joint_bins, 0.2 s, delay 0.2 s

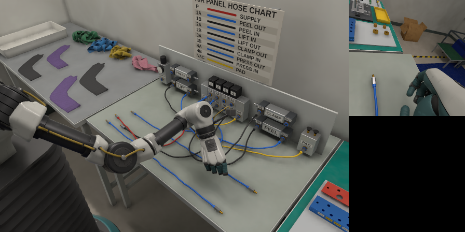R joints 25 43 64 1 -105 126, 367 -676 81, 13 -20 -97, -82 -57 1, 9, tips 18 30 106, 18 64 108, 6 44 74, -10 41 66, -21 39 59. Torso joints 359. Base. Camera -251 -878 854, 66 41 -63, 48 -88 -7

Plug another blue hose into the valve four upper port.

108 137 133 155 123 159 24 128 128 128 128 128 128 128 128 128 128 128 128 128 128 128 128 128 128 128
